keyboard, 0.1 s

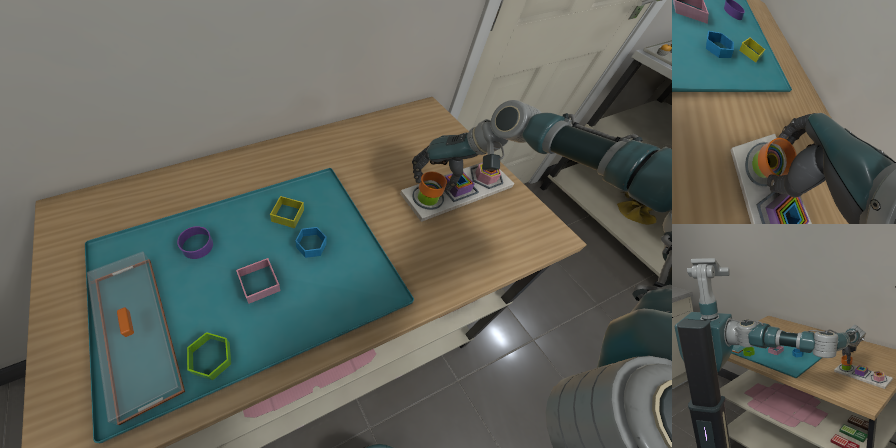R 251 595 576, 0 100 1, -90 0 43, 54, tips 15 12 125, 24 81 125, 6 82 125, -10 43 56, -22 42 51. Base. Camera 1493, 2 80 60, 100 -3 0

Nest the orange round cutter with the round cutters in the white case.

> f1 x15
